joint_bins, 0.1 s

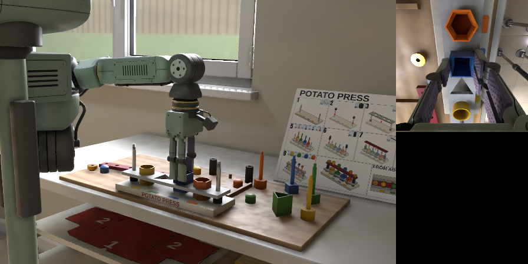R joints -57 104 70 132 66 95 5, 546 -74 888, 0 0 -100, -99 -11 0, 34. Torso joints 572. Base. Camera -202 -748 1184, 75 63 -19, 65 -76 3

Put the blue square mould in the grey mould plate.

128 128 129 128 129 127 128 60 128 128 128 128
